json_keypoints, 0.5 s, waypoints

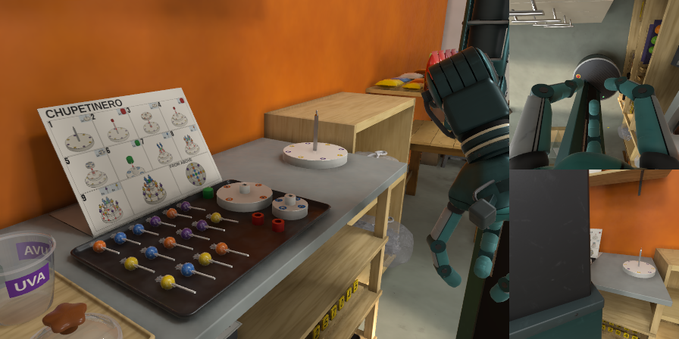R 245 275 949, 0 0 -100, 24 -97 0, 38, tips 0 -28 153, 24 14 153, -24 14 153. Base. Camera 577 652 1237, -13 -94 -33, -99 14 -1
{"arm": {"points": [245.1, 274.4, 1068.6, 237.7, 303.0, 948.7, 251.9, 246.3, 948.5], "thumb": [0.0, -27.7, 152.5], "index": [23.9, 13.8, 152.6], "middle": [-23.6, 13.6, 152.8]}, "base": [0.0, 0.0, 0.000]}

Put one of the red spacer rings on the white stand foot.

{"arm": {"points": [243.2, 274.1, 1068.7, 236.1, 303.0, 948.7, 250.4, 245.9, 948.6], "thumb": [0.0, -27.6, 153.0], "index": [24.0, 13.5, 152.9], "middle": [-24.1, 13.6, 153.0]}, "base": [-0.3, 0.0, -0.107]}
